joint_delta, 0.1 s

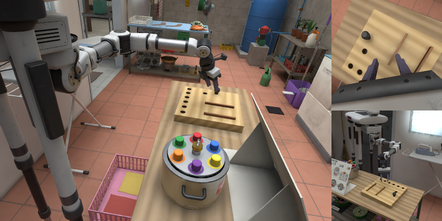R joints -23 93 90 85 105 70 -42, 878 -230 140, 42 -17 -89, -39 -92 -1, 49. Torso joints 636. Base. Camera -50 -595 570, 70 48 -52, 60 -80 7

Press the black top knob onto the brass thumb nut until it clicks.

R530487504394511469536500 B500500500
